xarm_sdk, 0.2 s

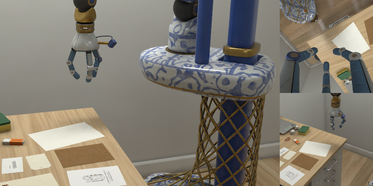R 240 459 915, 0 0 -100, 23 97 0, 46, tips 0 -35 146, 25 14 146, -25 14 146. Camera -562 1726 1362, 41 -86 -32, -90 -44 2
arm.set_servo_cartesian([239.7, 459.5, 915.3, -180.0, 0.2, 166.9])
arm.set_gripper_position(274)
arm.move_thumb(0.0, -35.0, 146.4)
arm.move_index(25.1, 14.3, 146.3)
arm.move_middle(-25.1, 14.3, 146.3)

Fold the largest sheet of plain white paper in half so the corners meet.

arm.set_servo_cartesian([237.8, 480.2, 903.0, -180.0, 0.2, 164.9])
arm.set_gripper_position(243)
arm.move_thumb(0.0, -31.0, 145.4)
arm.move_index(22.1, 12.3, 145.3)
arm.move_middle(-22.1, 12.3, 145.3)
